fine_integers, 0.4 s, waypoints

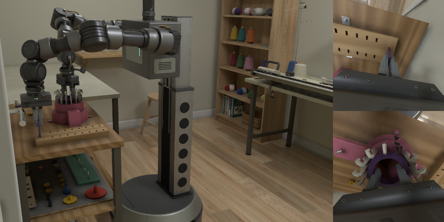R 476 0 104, 1 0 -100, -47 88 0, 43. L 653 250 85, 0 0 -100, 100 -3 0, 5. Base. Camera 807 1631 531, -45 -85 -29, -88 47 2
47602,46,10432,-7619,30424,-4,4346,65277,24993,8480,22534,21858,-63,496,0,0,0

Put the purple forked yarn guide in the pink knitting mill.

47577,110,11349,-7625,30437,-21,3853,65218,24929,9254,22535,21857,-54,4,21,-1,-5
